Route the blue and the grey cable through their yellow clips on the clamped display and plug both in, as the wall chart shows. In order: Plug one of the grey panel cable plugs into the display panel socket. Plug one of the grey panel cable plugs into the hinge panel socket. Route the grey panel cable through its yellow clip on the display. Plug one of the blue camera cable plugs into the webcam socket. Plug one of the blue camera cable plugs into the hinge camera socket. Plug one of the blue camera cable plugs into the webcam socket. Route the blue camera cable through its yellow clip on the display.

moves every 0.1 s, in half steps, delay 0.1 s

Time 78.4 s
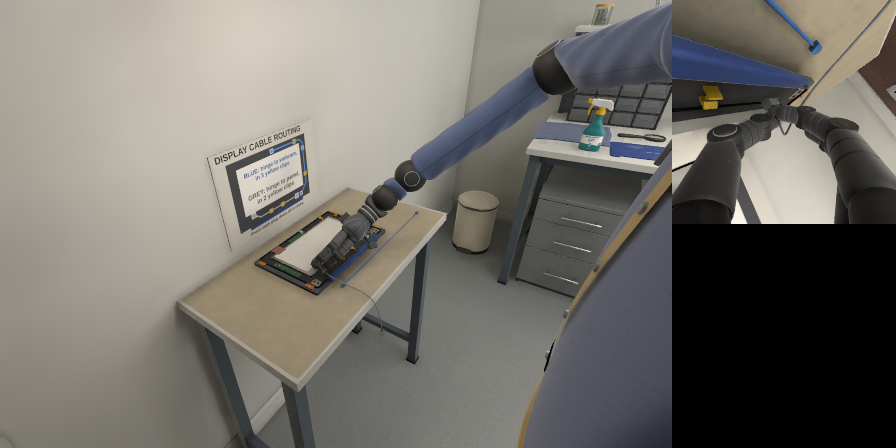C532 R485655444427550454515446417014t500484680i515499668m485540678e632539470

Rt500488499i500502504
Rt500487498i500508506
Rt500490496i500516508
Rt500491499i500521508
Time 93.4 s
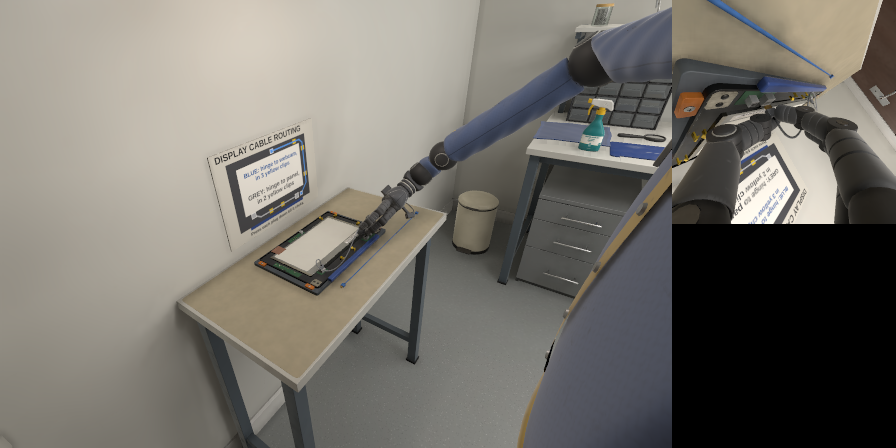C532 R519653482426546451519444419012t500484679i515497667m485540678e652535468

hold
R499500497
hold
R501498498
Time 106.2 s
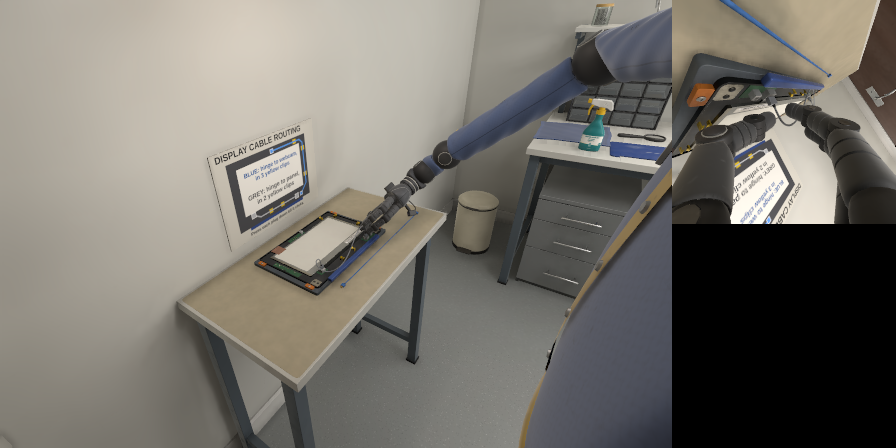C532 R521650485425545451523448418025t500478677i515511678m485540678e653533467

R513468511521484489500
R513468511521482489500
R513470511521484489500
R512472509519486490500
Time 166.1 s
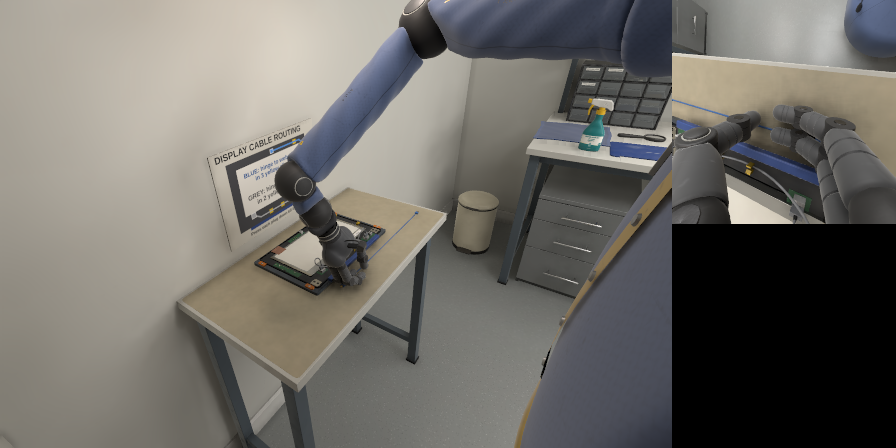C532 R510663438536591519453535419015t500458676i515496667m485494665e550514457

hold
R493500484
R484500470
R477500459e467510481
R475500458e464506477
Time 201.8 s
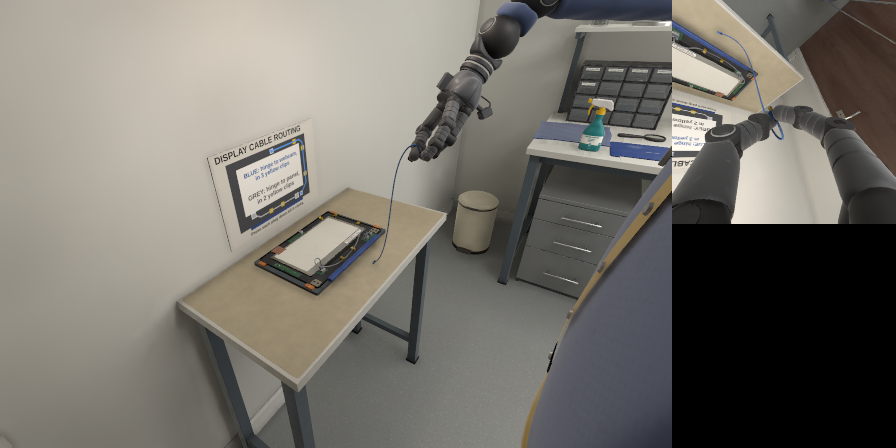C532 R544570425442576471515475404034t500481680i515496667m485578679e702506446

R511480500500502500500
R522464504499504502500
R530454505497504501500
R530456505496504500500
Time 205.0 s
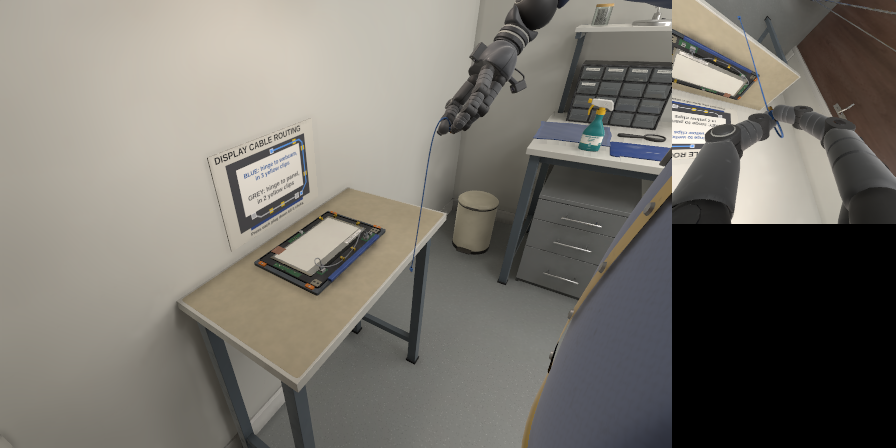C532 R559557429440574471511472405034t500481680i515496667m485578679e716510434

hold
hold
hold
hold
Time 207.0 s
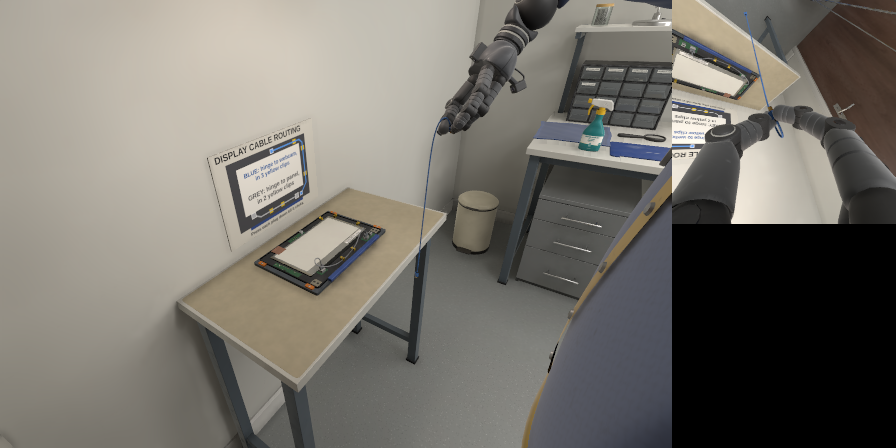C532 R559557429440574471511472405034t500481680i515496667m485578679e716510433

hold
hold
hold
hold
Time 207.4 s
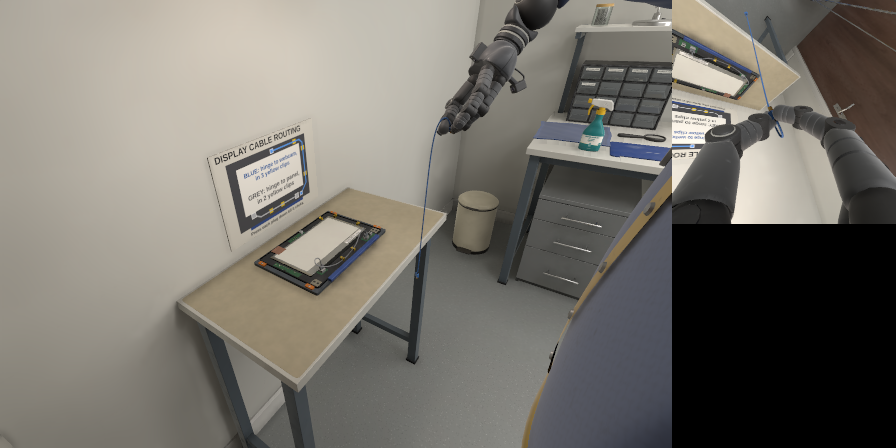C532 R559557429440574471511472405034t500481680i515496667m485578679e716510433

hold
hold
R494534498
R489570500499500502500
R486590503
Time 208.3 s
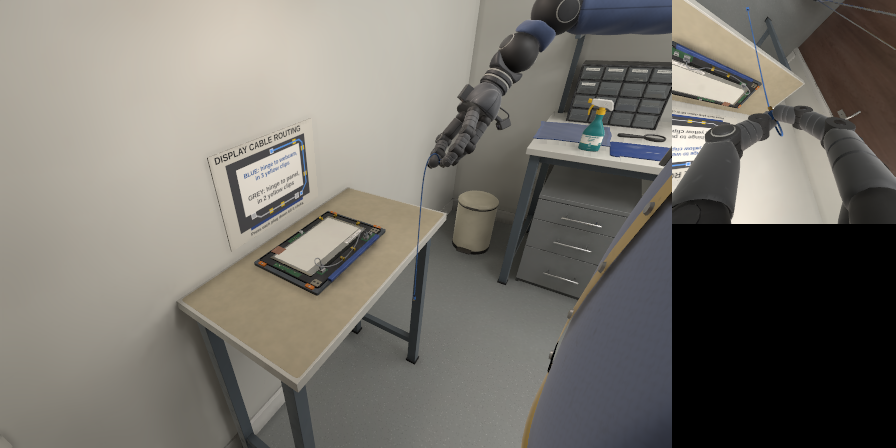C532 R556579430439573469512470405034t500481680i515496667m485578679e715510435

R487588501
R485588505499502502500
R480584507
R473584513499502502500
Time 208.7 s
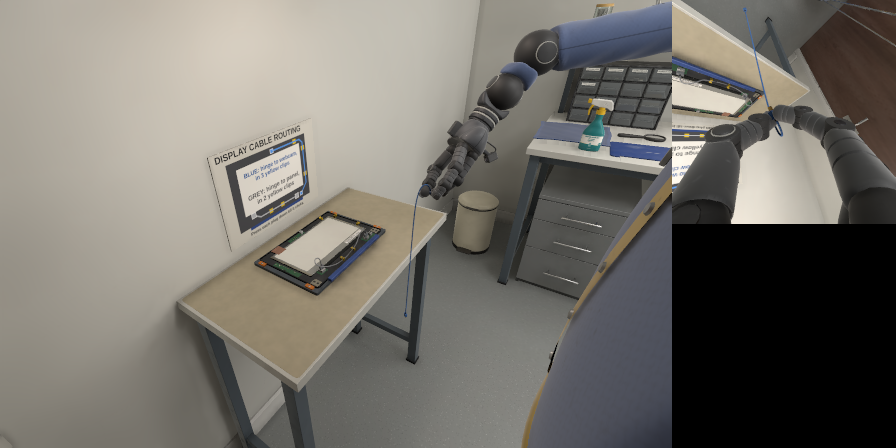C532 R552600432438572468512469406034t500481680i515496667m485578679e708511441

R468580516499502502500
R462574522497502503500
R453566527497500503500
R447556533499500504500e429500550
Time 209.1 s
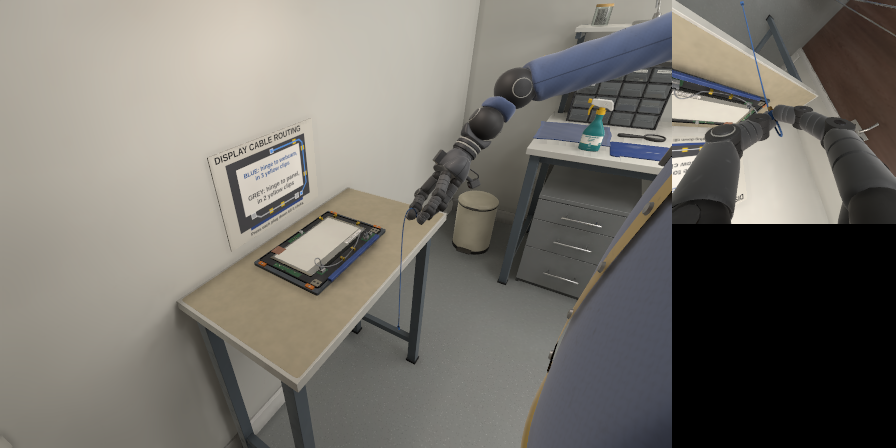C532 R546615435437571467512468406034t500481680i515496667m485578679e700513447

R439544536499502504500e423496550
R431534546499502504500
R428532547497502503500
R430524548496502505500
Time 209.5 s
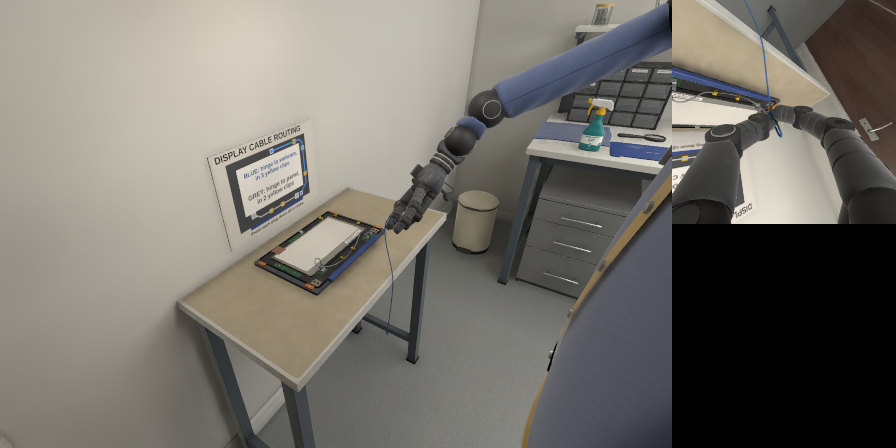C532 R534625444436568465513465407034t500481680i515496667m485578679e684514457

R430520548496500505500
R429516550496500505500e421512534
R427514551493502506500
R427512551493502506500
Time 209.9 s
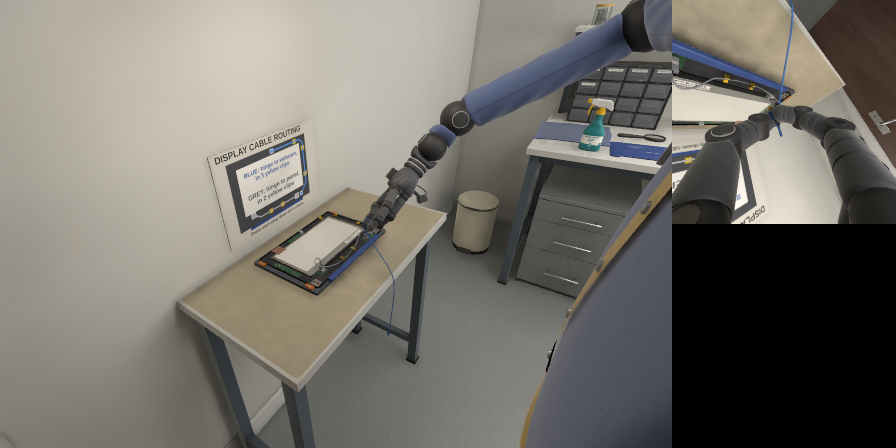C532 R519630454434565462515462409034t500481680i515496667m485578679e668517465

R429514550493502506500
R427512551493502506500
R432514549493502506500e425524516
R433514545493500508500
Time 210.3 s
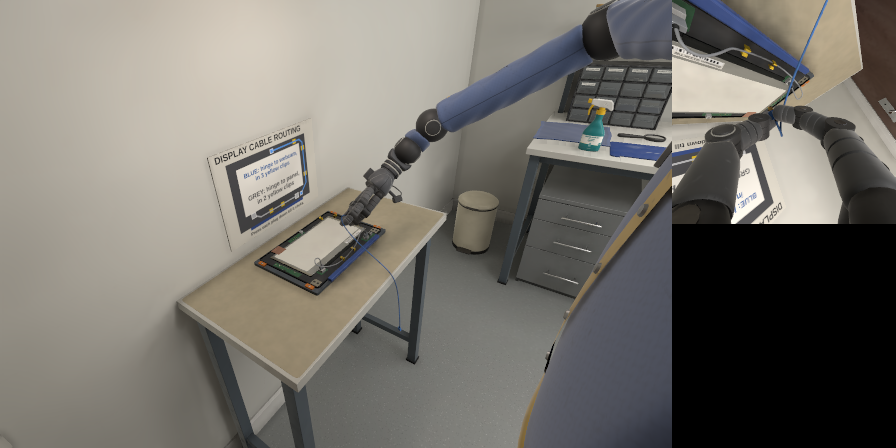C532 R504633466431560459516457411034t500481680i515496667m485578679e652521469

R438516543493500508500
R444518540493502506500
R444516539493502506500
R445518537493502506500
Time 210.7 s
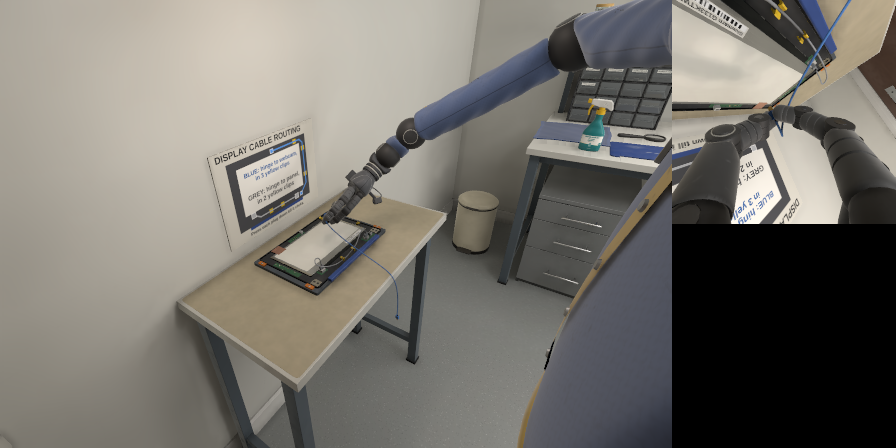C532 R490637476429554455518453414034t500481680i515496667m485578679e638527472

R448520536493502506500
R450518534493502506500
R451518533493502506500
R457518528496502505500
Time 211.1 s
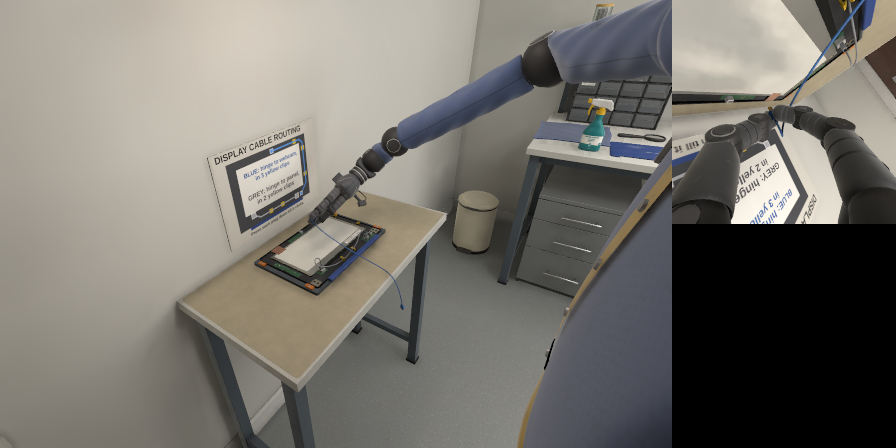C532 R479641484427548452520448417034t500481680i515496667m485578679e625535472

R463516524496502505500
R470514523
R474514518497502503500
R478514513
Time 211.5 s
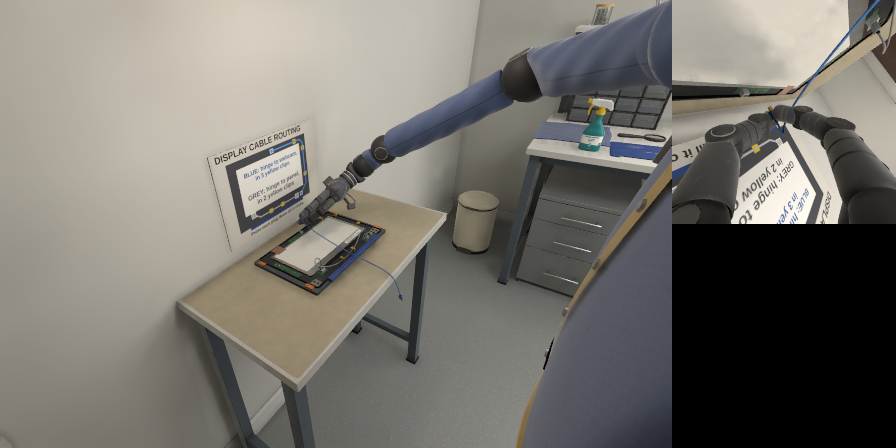C532 R471646490425544451522446419034t500481680i515496667m485578679e614543470

R481512510499500502500
R486506508499500502500
R492502503
hold
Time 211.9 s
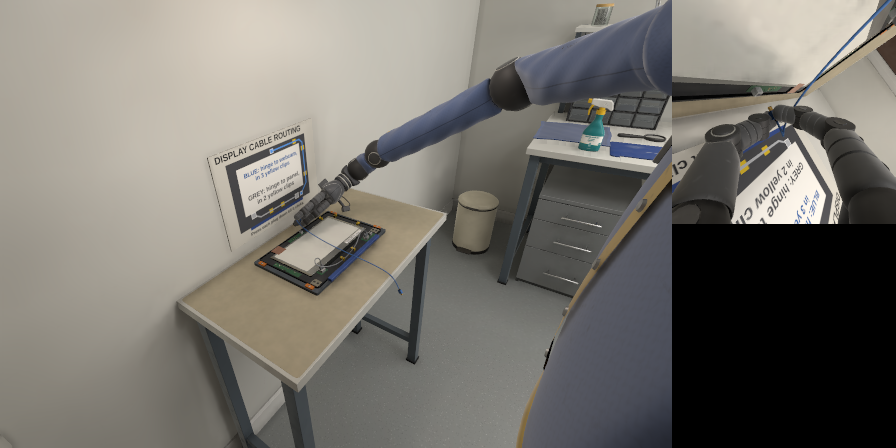C532 R467649493425542450523445420034t500481680i515496667m485578679e608547469

R499496497502502501500
hold
hold
R501496498
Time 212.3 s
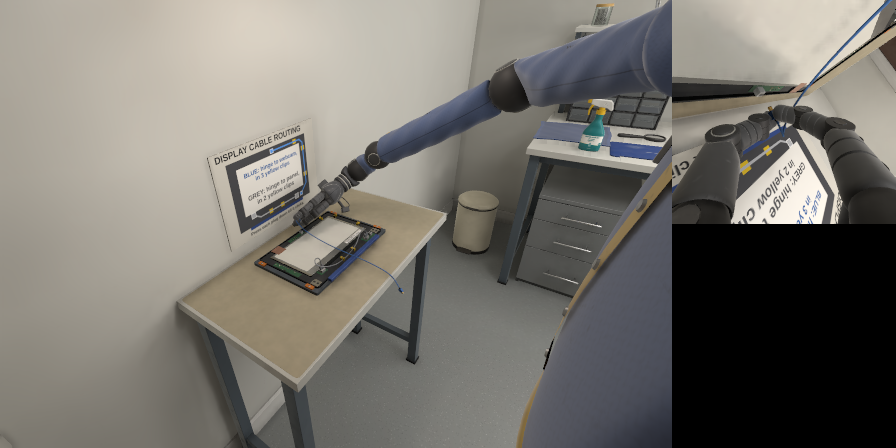C532 R466649493424542451522445419034t500481680i515496667m485578679e608548468

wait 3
R501496498
hold
R501496498
hold
hold
R499500497500498500500
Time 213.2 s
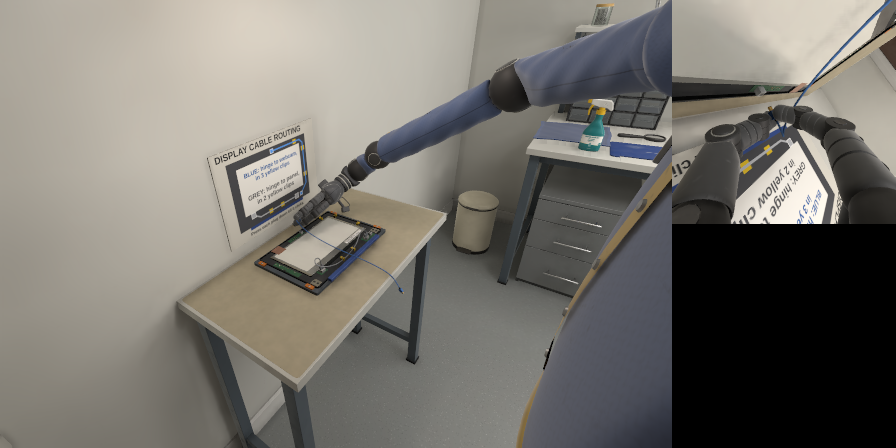C532 R467649494424542451522445419034t500481680i515496667m485578679e608547469

R499506497
R499510497500496500500
R500510496
R497506497502498501500
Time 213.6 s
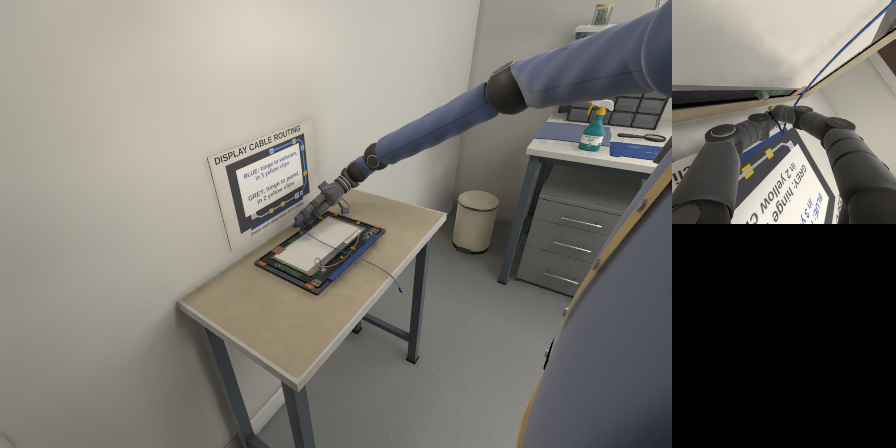C532 R467651494425542449524445420034t500481680i515496667m485578679e606549468

R499506497502498501500
R499502497
hold
R499498497
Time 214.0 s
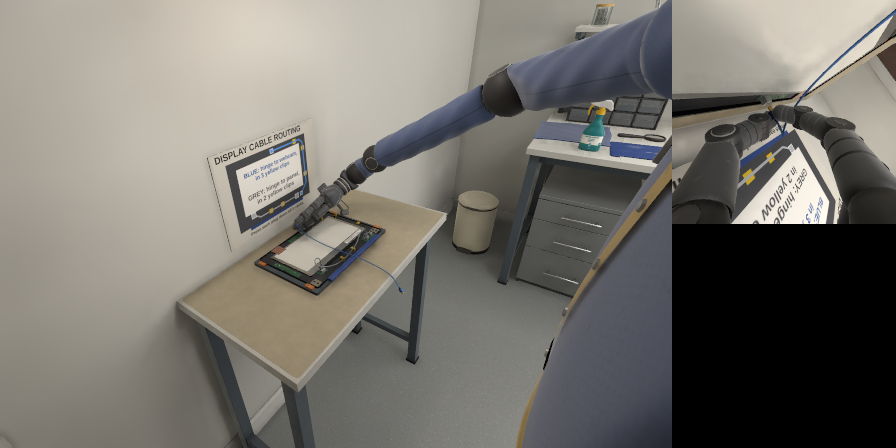C532 R466653494425542448525446420034t500481680i515496667m485578679e604550467

hold
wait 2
R501498496
hold
R501500498
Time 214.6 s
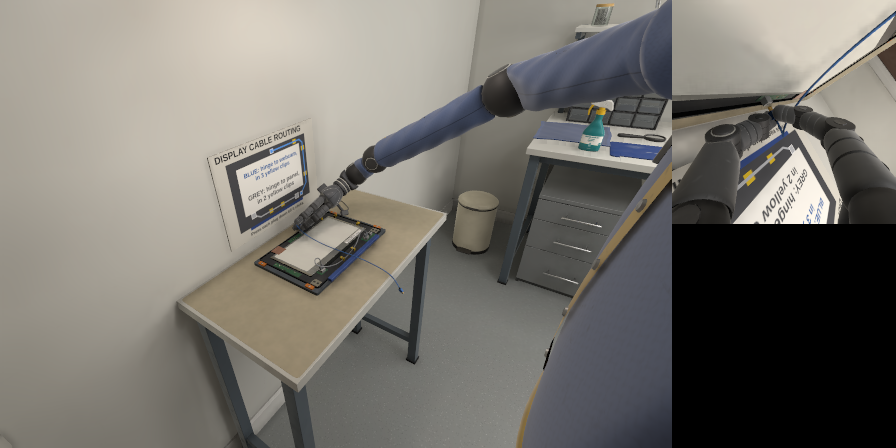C532 R466653494425542448525446420034t500481680i515496667m485578679e604550467

R501502498
R501504496
R500502496
R500502496
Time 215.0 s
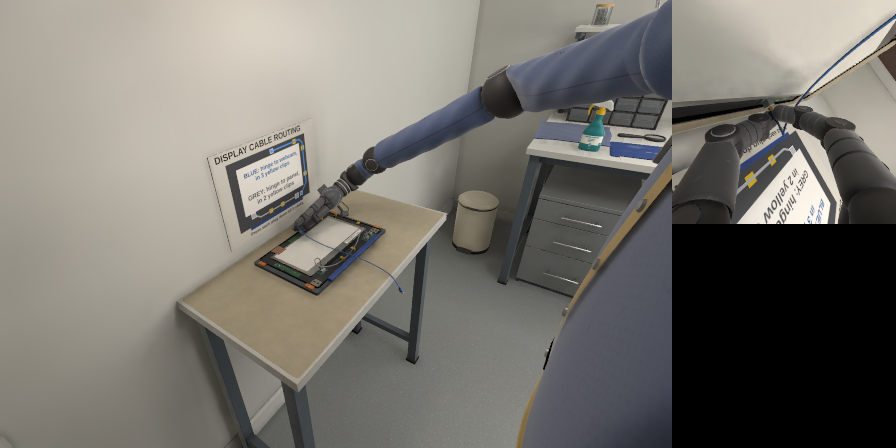C532 R466654494425542448525446420033t500481680i515496667m485578679e603551467

R500502496
hold
hold
hold
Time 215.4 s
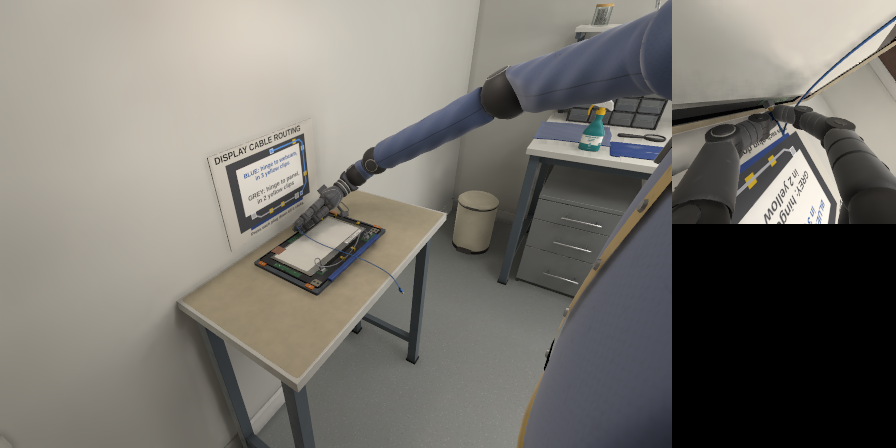C532 R466654494425542449525446420033t500481680i515496667m485578679e603551467

R501496496
R501492496
hold
hold
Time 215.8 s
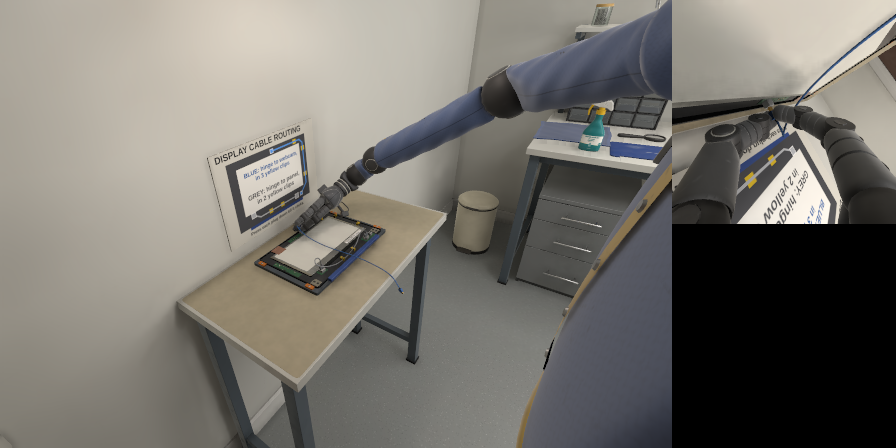C532 R466654494425542449525446420033t500481680i515496667m485578679e603551467

R501498496
R501502496
hold
R500502496
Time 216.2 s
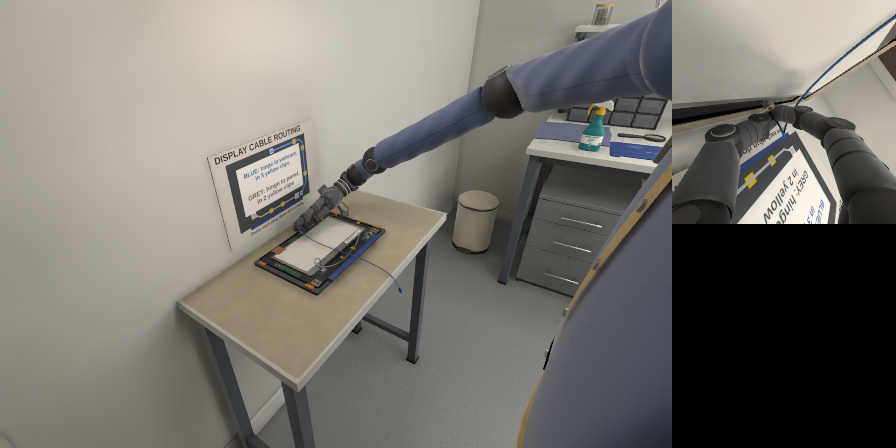C532 R466654494425542449525446420033t500481680i515496667m485578679e603551467

hold
hold
hold
R501496496
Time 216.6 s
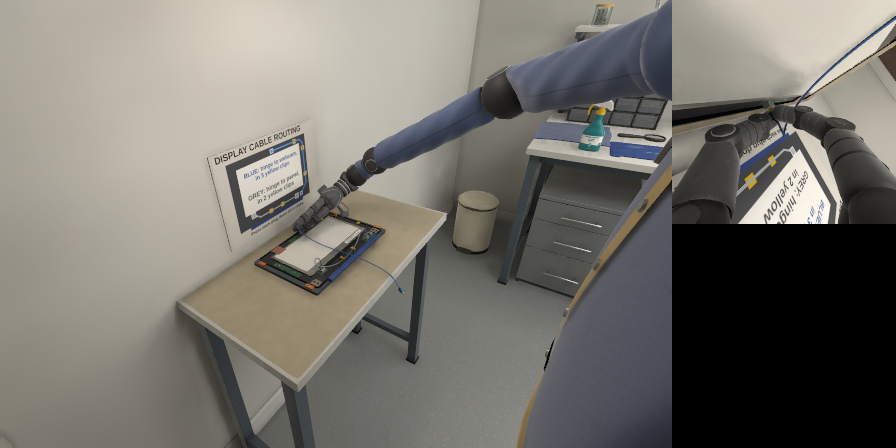C532 R466654494425542449525446420033t500481680i515496667m485578679e603551467

R501492496
R500492496
R498494495
R498498495
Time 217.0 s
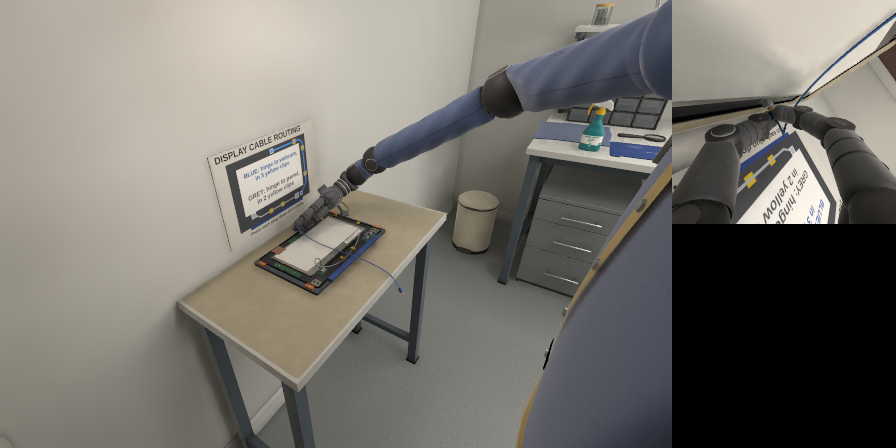C532 R466654493425542449525446420033t500481680i515496667m485578679e604550467

R499502497
hold
hold
R500500496
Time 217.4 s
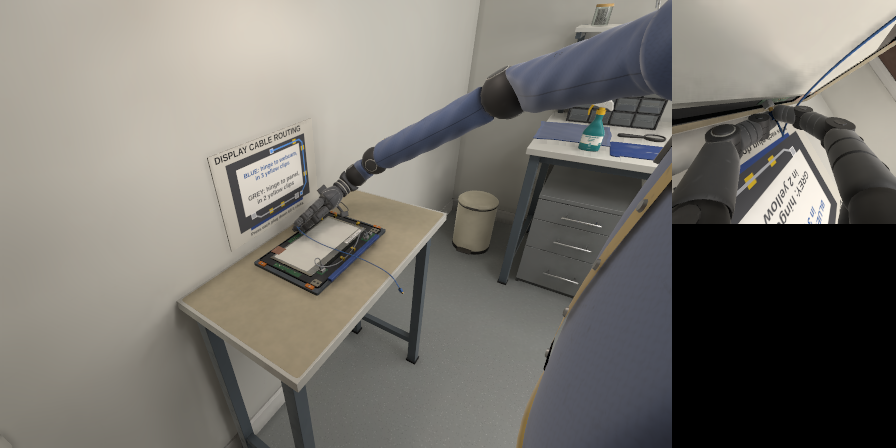C532 R466654494425542448525446420033t500481680i515496667m485578679e603551467

hold
hold
hold
R501496496
R501492496
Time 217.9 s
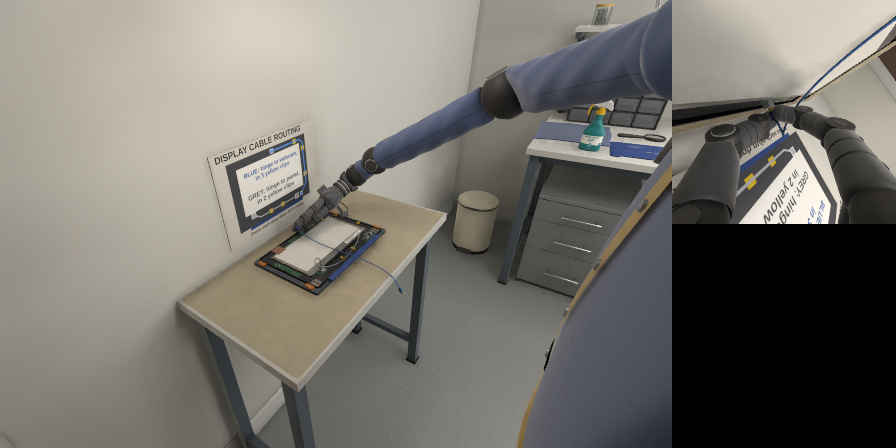C532 R466654493425542449525446420033t500481680i515496667m485578679e603551467

R503492499
R503494499
R503498499
R503500497
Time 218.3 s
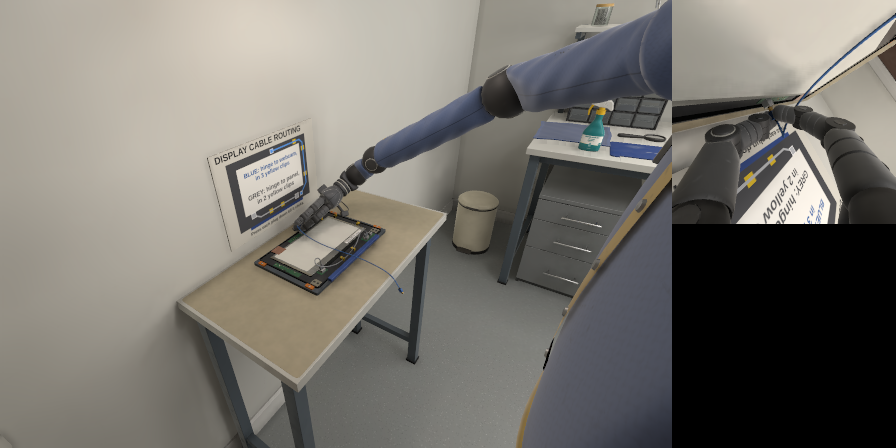C532 R466654494425542449525446420033t500481680i515496667m485578679e604550467

R501502496
R501502496
hold
hold
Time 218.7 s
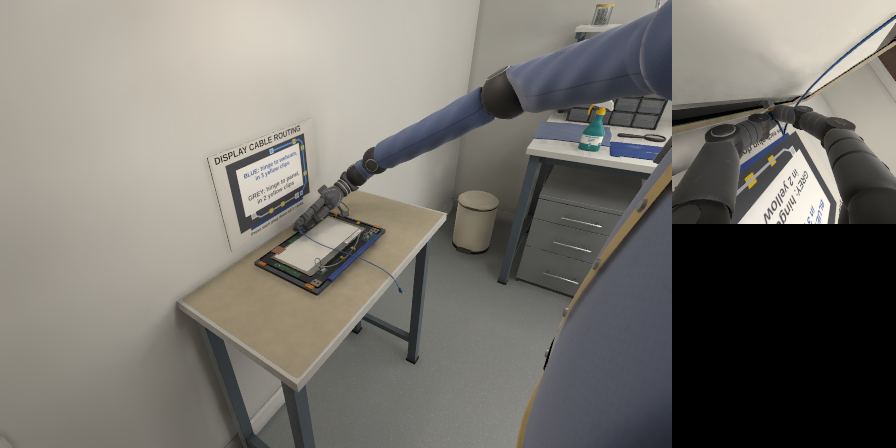C532 R466654494425542448525446420033t500481680i515496667m485578679e603551467

hold
R501496496
R500492496
R498492495
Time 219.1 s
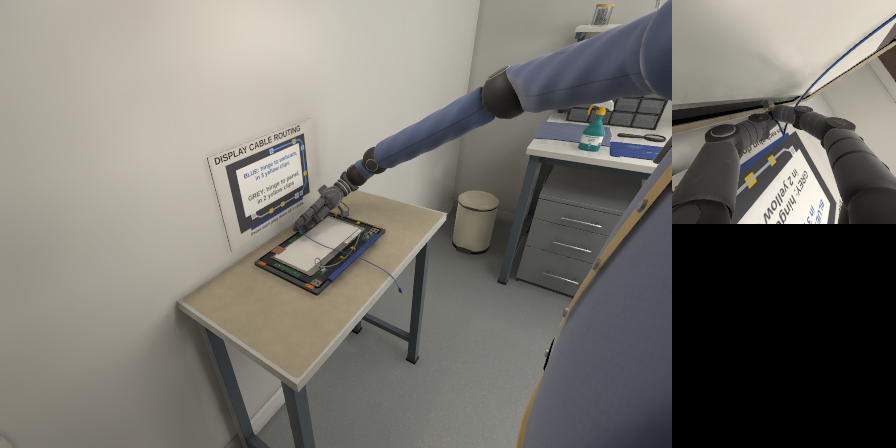C532 R466654494425542449525446420033t500481680i515496667m485578679e603551467

R496494494
R498498495
R498500495
R499502497
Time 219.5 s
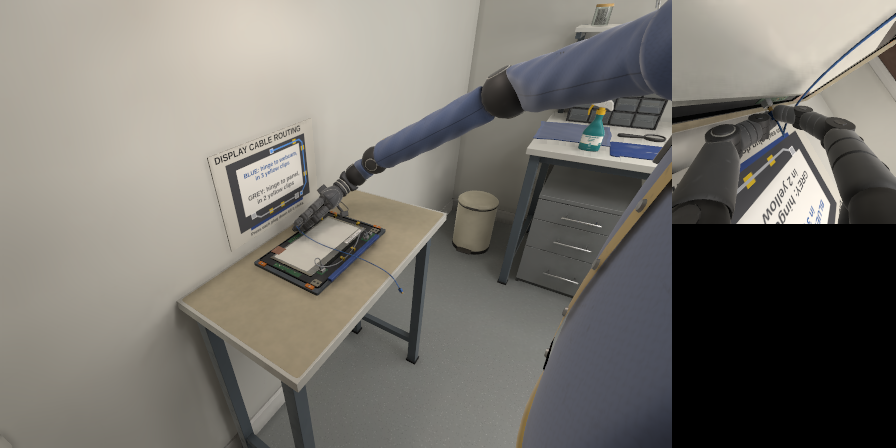C532 R466654493425542449525446420033t500481680i515496667m485578679e603551467

R499502497
hold
hold
R501500496
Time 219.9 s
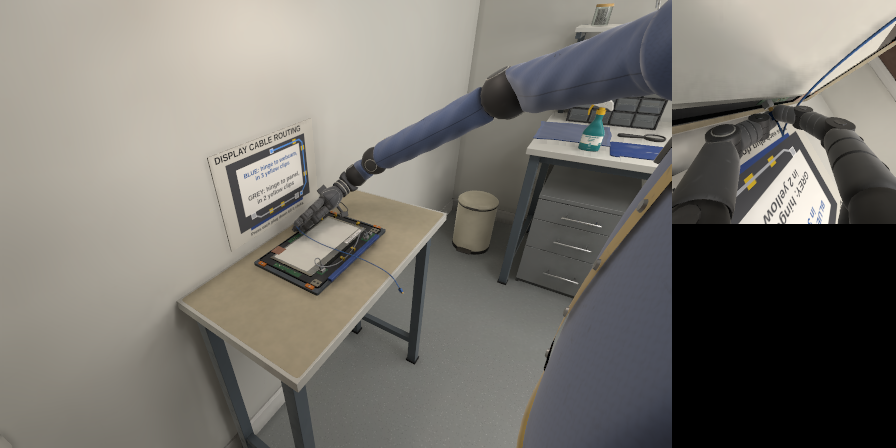C532 R466654493425542449525446420033t500481680i515496667m485578679e603551467

hold
hold
R500500496
hold
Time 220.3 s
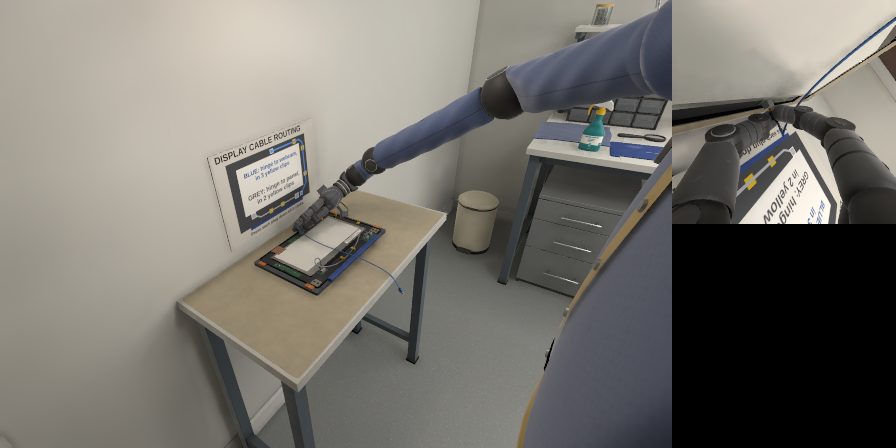C532 R466654493425542449525446420033t500481680i515496667m485578679e603551467

hold
hold
R500498496
R499496497
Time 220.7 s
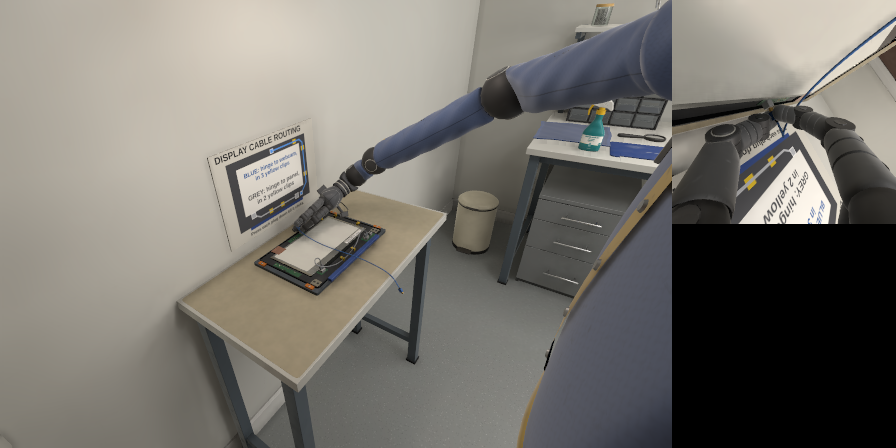C532 R466654493425542449525446420033t500481680i515496667m485578679e603551467

R498498499
R499498497
hold
R502498494
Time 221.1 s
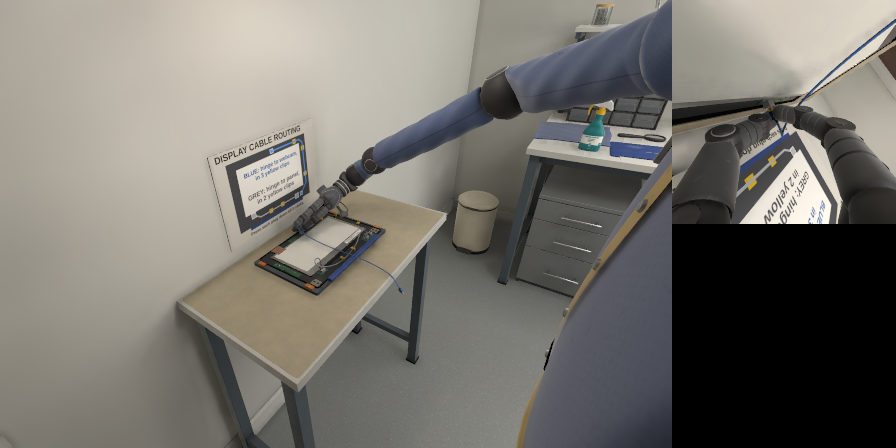C532 R466654494425542448525446420033t500481680i515496667m485578679e603551467

hold
R501498496
hold
R499498497
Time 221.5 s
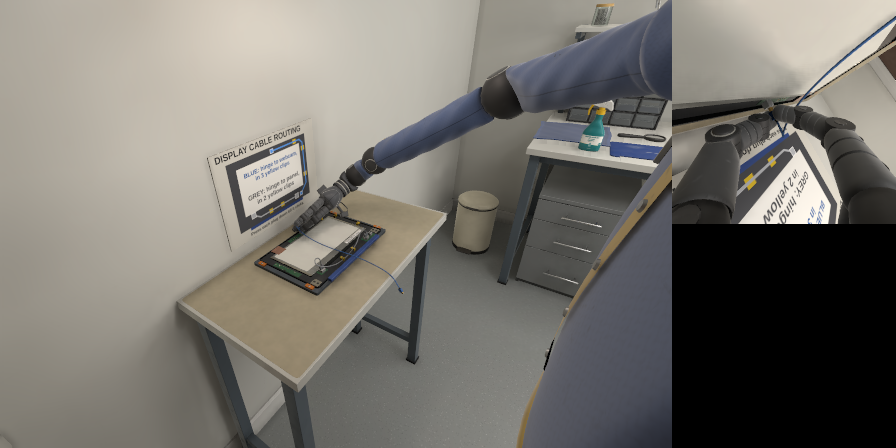C532 R466654493425542449525446420033t500481680i515496667m485578679e603551467

hold
hold
R501498496
hold
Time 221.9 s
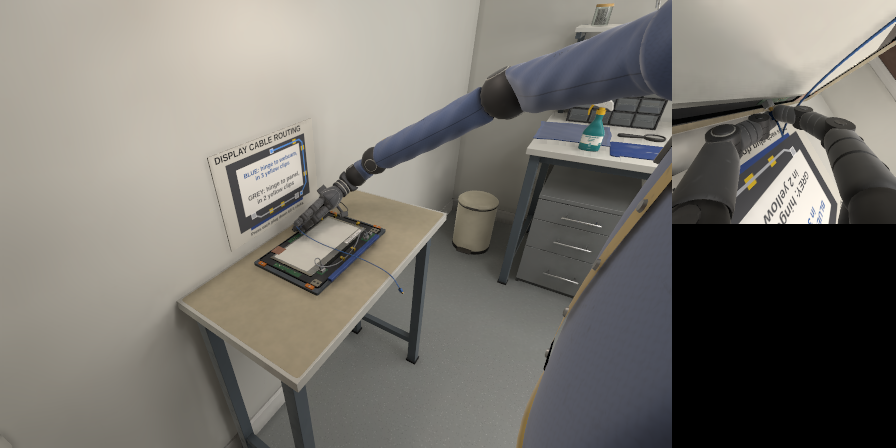C532 R466654493425542449525446420033t500481680i515496667m485578679e603551467

R503498497
R501498496
hold
R499498497
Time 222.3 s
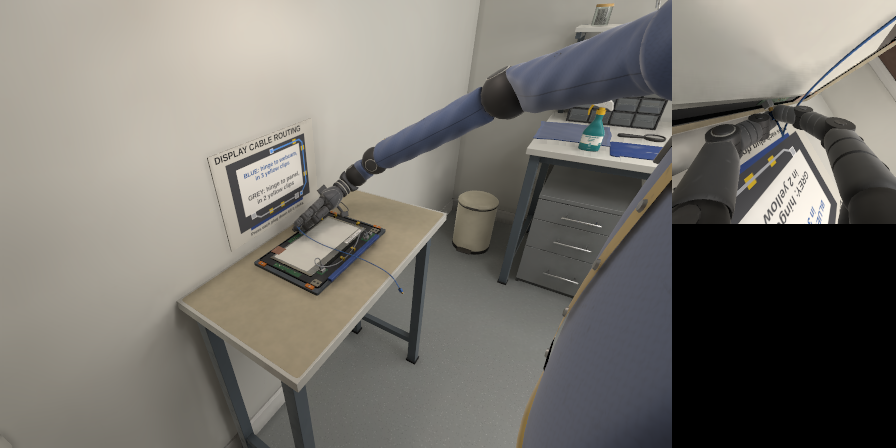C532 R466654493425542449525446420033t500481680i515496667m485578679e603551467

hold
hold
R501498496
hold
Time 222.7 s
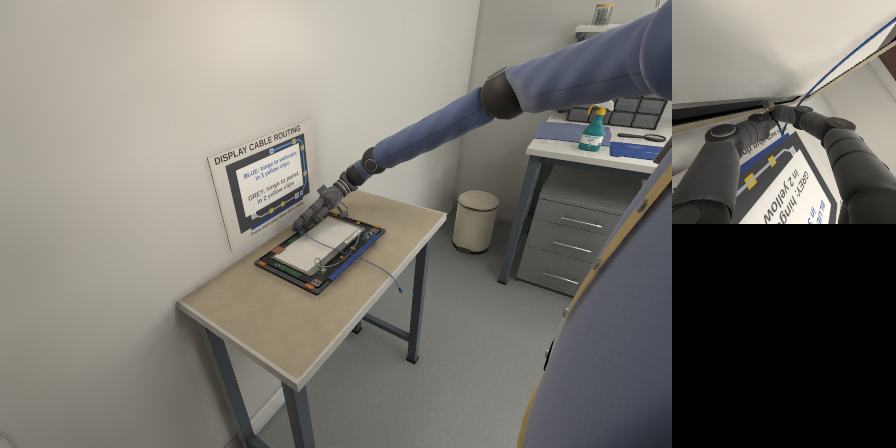C532 R466654494425542448525446420033t500481680i515496667m485578679e603551467

R503498497
hold
R501498496
hold
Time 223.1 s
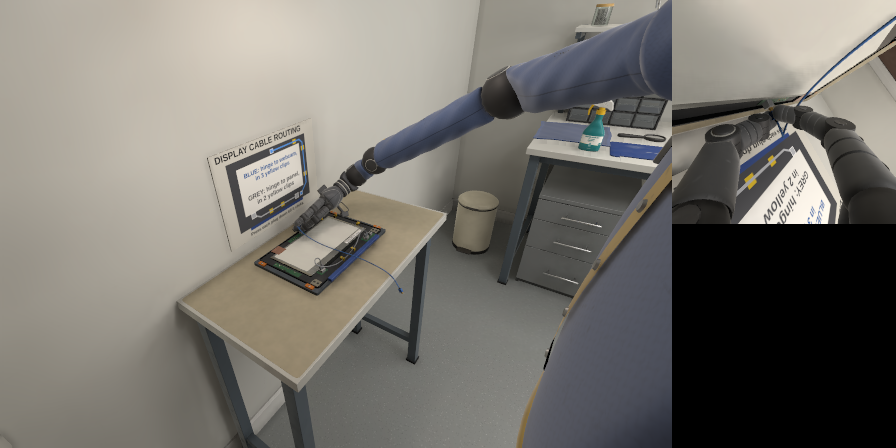C532 R466654494425542448525446420033t500481680i515496667m485578679e603551467

hold
hold
R501494498
R501492498
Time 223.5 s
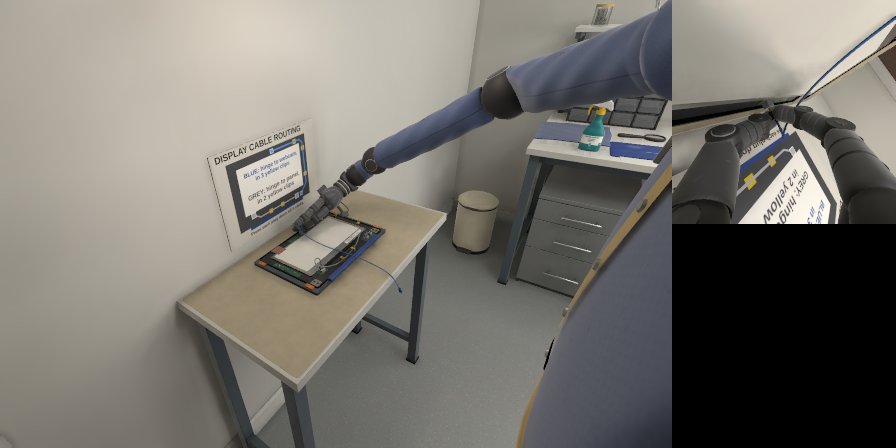C532 R466654493425542448525446420033t500481680i515496667m485578679e603551467

hold
R500494496
R498496495500506500500e500502500
R498496495500510500500e511504500
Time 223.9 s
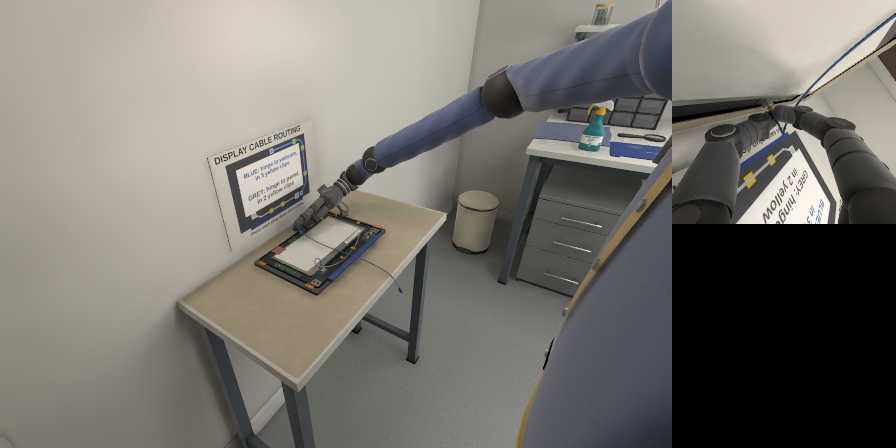C532 R466654493425542450523446419033t500481680i515496667m485578679e604550467

R499496497500508500500
hold
hold
hold
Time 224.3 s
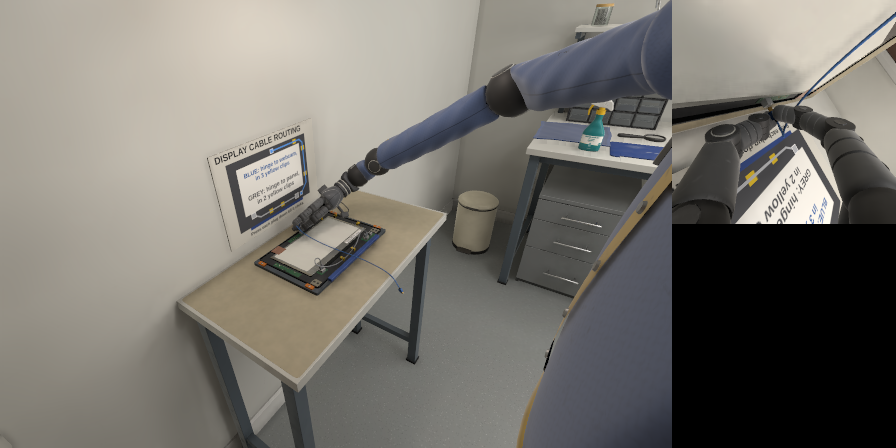C532 R466654493423542452521445419033t500481680i515495667m485578679e606550468

hold
hold
hold
R500498496502500501500
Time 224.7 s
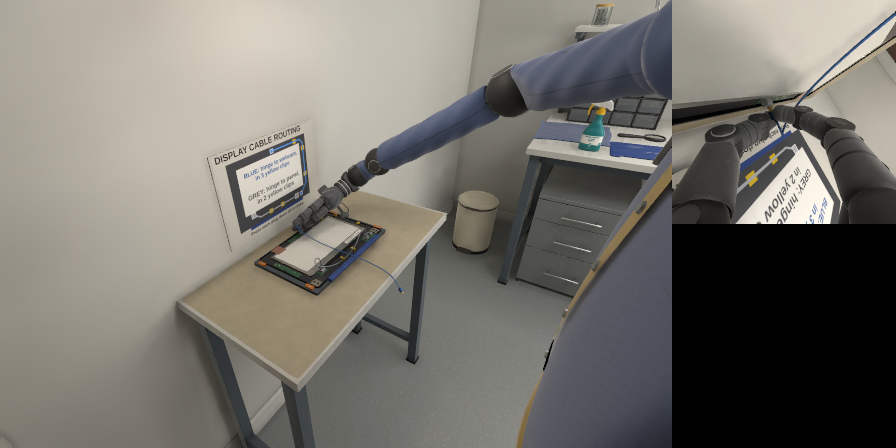C532 R466654493423542452521445419033t500481680i515495667m485578679e606550468

hold
hold
R501498498
R501500498
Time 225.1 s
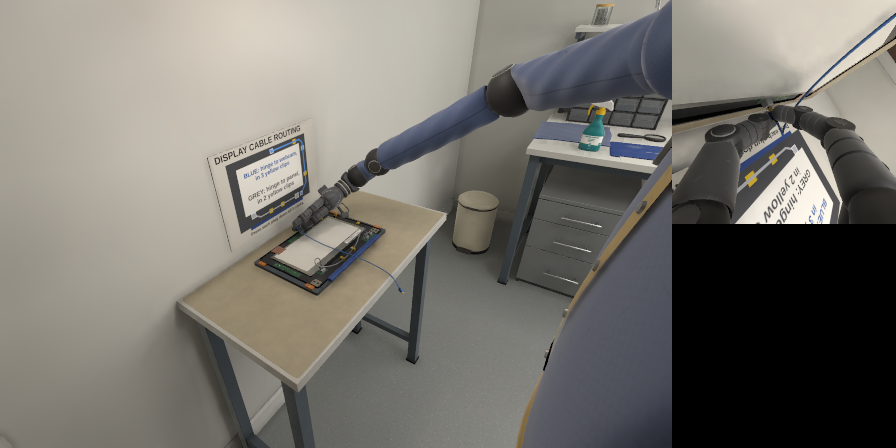C532 R466654493423542452521446418033t500481680i515495667m485578679e606550468

R499500497
hold
R499500497
hold
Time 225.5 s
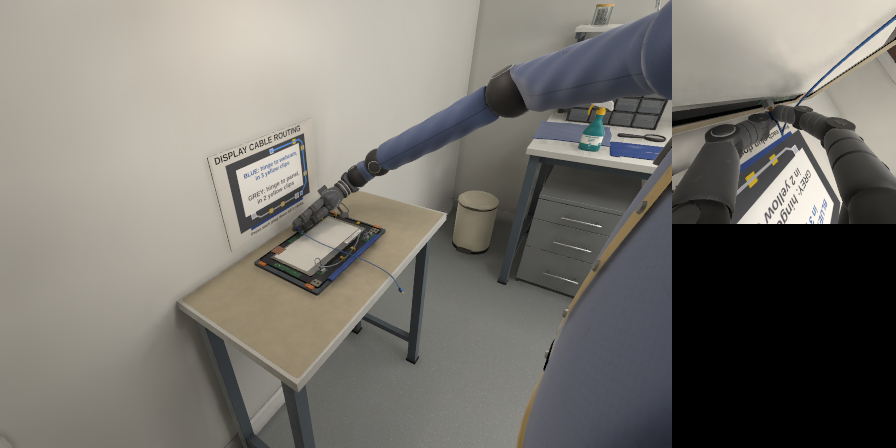C532 R465654493423542452521446418033t500481680i515495667m485578679e606550468

hold
hold
R501500496
hold
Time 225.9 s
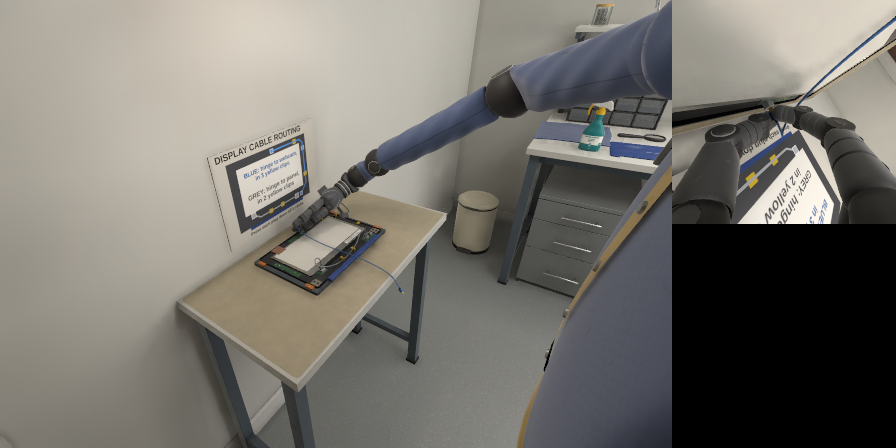C532 R465654493423542452521446418033t500481680i515495667m485578679e606550468

hold
hold
R501496498
R501494498
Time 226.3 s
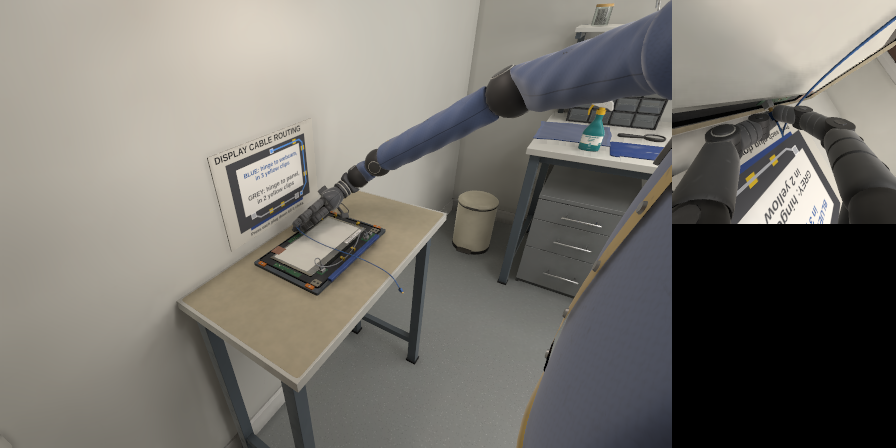C532 R466654493423542452521446418033t500481680i515495667m485578679e606551468

R499492497
R499492497501500498500
R497492497503500493500
R497492497506500485500
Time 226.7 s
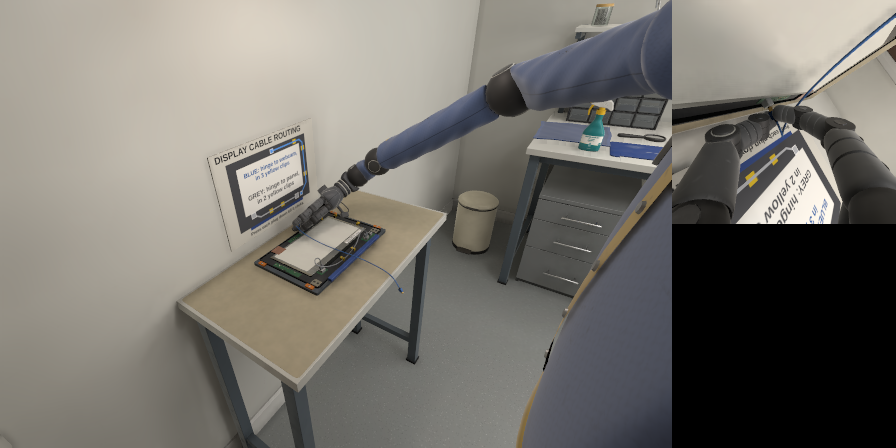C532 R466654493423543453520446418033t500481680i515495667m485578679e606550468

R495492496508500479500
R495494496508500479500
R496496494508500479500
R497496497509500478500
